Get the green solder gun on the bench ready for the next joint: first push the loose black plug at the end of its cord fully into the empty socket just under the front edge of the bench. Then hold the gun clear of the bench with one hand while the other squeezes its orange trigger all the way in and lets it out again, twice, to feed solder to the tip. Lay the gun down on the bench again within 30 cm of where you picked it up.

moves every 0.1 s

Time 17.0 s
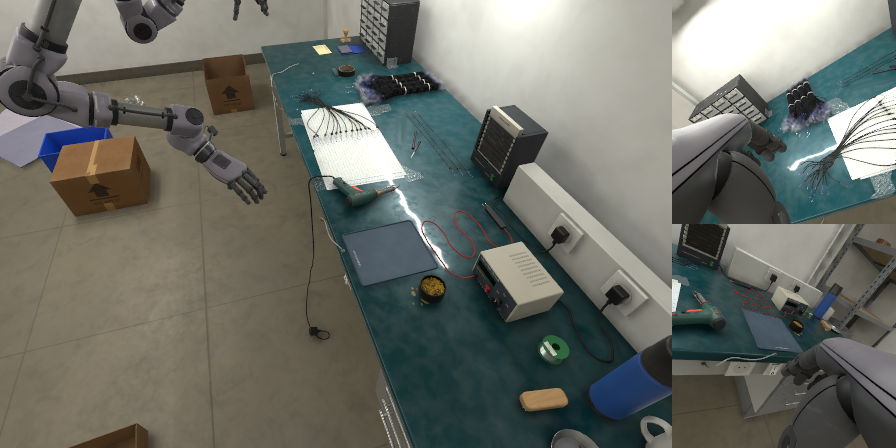C547 R437680449519598504590484459096t515488623i526605624m505606625r484606622l460602603e357586414 L422616615500600500415500448096t515512623i526395624m505394625r484394622l460398603e342608564

B510495533
B508496526
B506496521
B504497515
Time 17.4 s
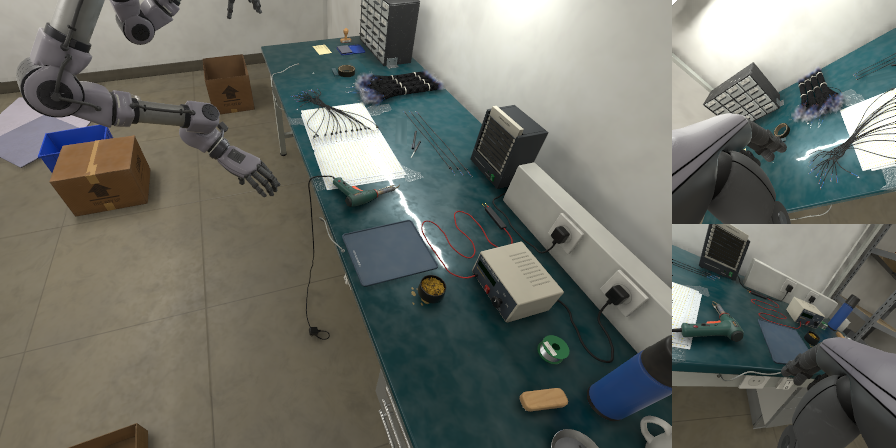C547 R444680455519598505593484466096t515488623i526605624m505606625r484606622l460602603e367585413 L416616619500600500419500441096t515512623i526395624m505394625r484394622l460398603e340608562

B503498509
hold
hold
hold
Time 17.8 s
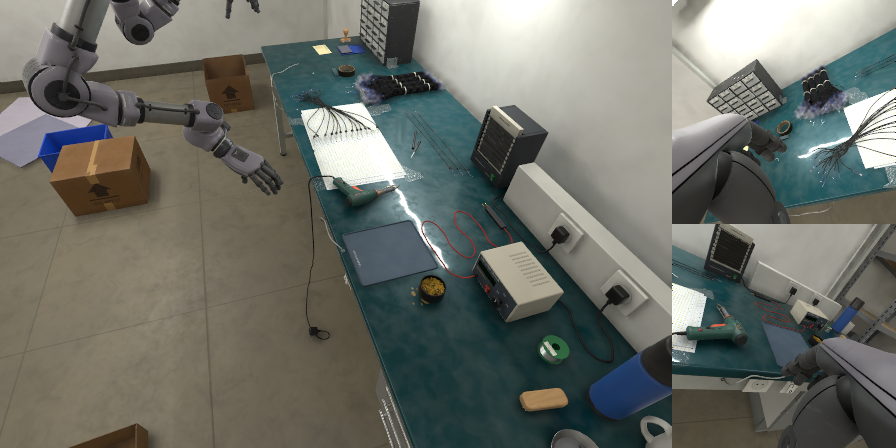C547 R446680456519598506594484468096t515488623i526605624m505606625r484606622l460602603e370585413 L414616620500600500420500439096t515512623i526395624m505394625r484394622l460398603e340608561

hold
hold
hold
R500503500 L500503500
R500507500e500507500 L500507500e500507500
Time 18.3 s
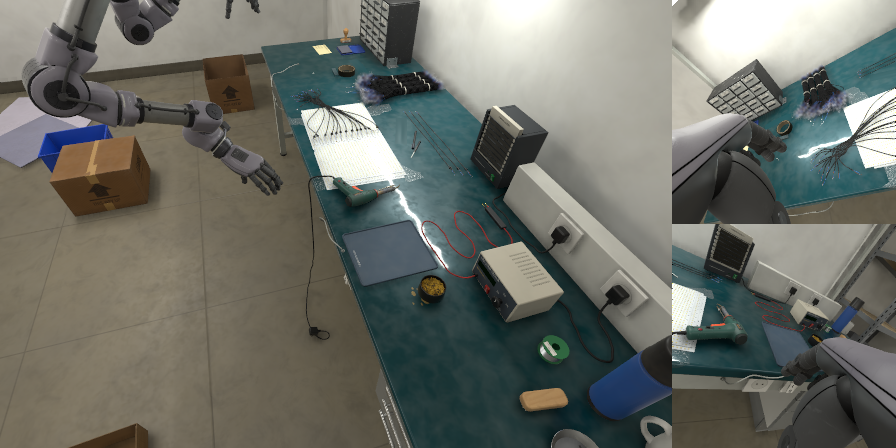C547 R446680456519598506594484468096t515488623i526605624m505606625r484606622l460602603e370586413 L414616620500600500420500439096t515512623i526395624m505394625r484394622l460398603e340608561

R500512500e500512500 L500512500e500513501
R500515500e499517499 L500515500e501518501
R500518500e500519499 L500518500e500519501
R500523500e500522501 L500523500e499521499
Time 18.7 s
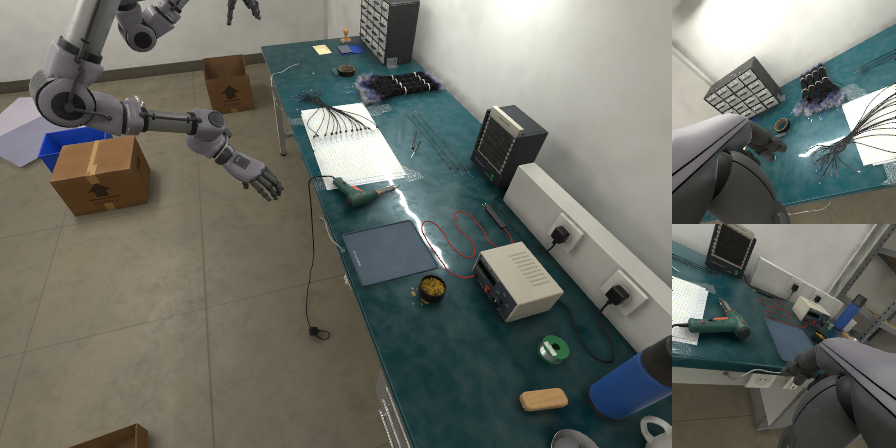C547 R446687456519598506594484468096t515488623i526605624m505606625r484606622l460602603e370592413 L414622620500600500420500439096t515512623i526395624m505394625r484394622l460398603e340614561

R500527500e501523502 L500527500e498522497
R500525500e501523502 L500525500e499522498
R500524500e500523501 L500524500e499522499
R500521500e500521500 L500522500e500522500
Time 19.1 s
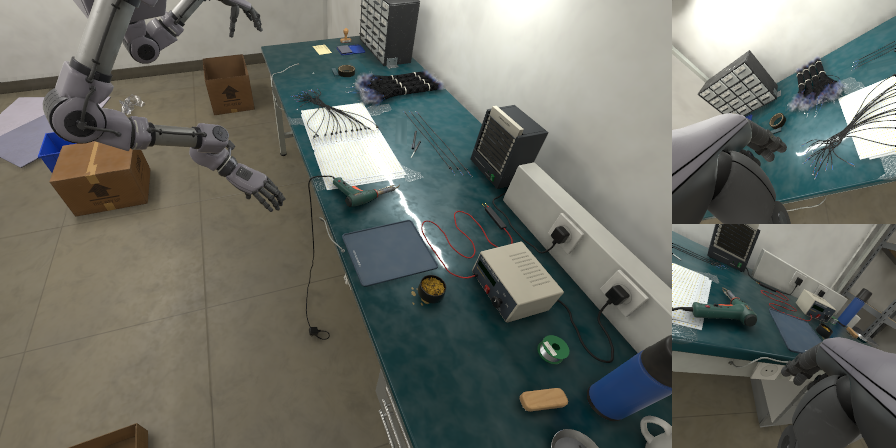C547 R446698456519598506594484468096t515488623i526605624m505606625r484606622l460602603e370602414 L414633620500600500420500439096t515512623i526395624m505394625r484394622l460398603e340623561

R500522500e500522500 L500522500e500522500
R500522500e500522500 L500522500e500522500
R500521500e500521500 L500521500e500522500
R500522500e500522500 L500522500e500522500
